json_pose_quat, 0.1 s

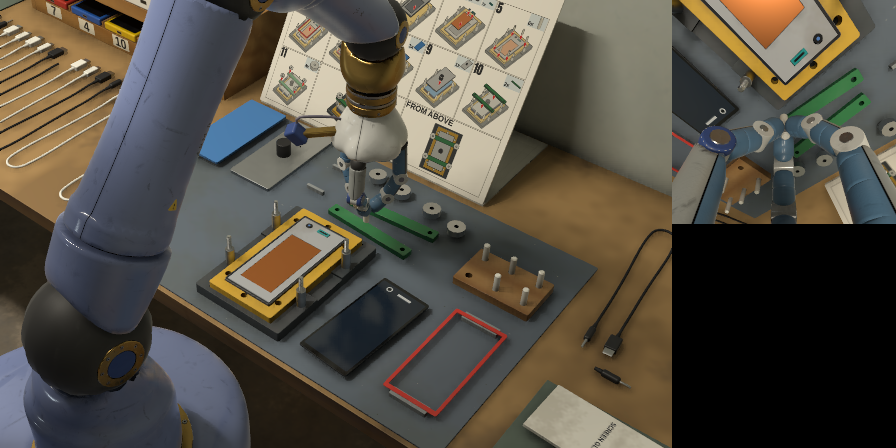R 508 23 88, 1 -1 -100, 96 30 1, 2, tips 0 -9 146, 9 5 146, -8 4 146. Base. Camera -268 -530 865, 60 47 -65, 63 -78 2
{"arm": {"position": [0.508, 0.023, 0.088], "rotation": [0.006, 0.593, 0.805, 0.001], "gripper": 0.002, "thumb": [0.000, -0.009, 0.146], "index": [0.009, 0.005, 0.146], "middle": [-0.008, 0.004, 0.146]}, "base": [0.000, 0.000, 0.000]}

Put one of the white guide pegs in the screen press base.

{"arm": {"position": [0.491, 0.077, 0.090], "rotation": [0.000, 0.576, 0.817, 0.000], "gripper": 0.000, "thumb": [0.000, 0.002, 0.139], "index": [-0.006, -0.004, 0.136], "middle": [0.009, -0.005, 0.135]}}
